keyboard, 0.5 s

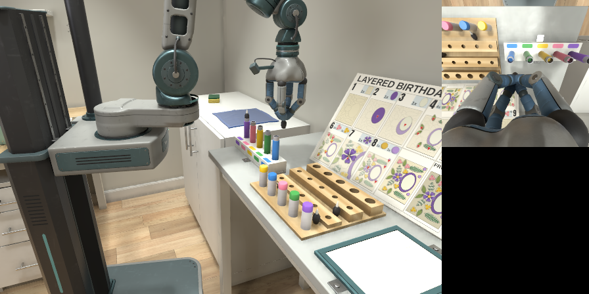R 176 235 808, 1 100 0, 42 0 91, 0, tips 0 -8 157, 8 0 157, 0 8 158, -8 0 157. Base. Camera 406, -1 38 92, 100 3 0

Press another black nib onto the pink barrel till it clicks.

> a56 r21 w87
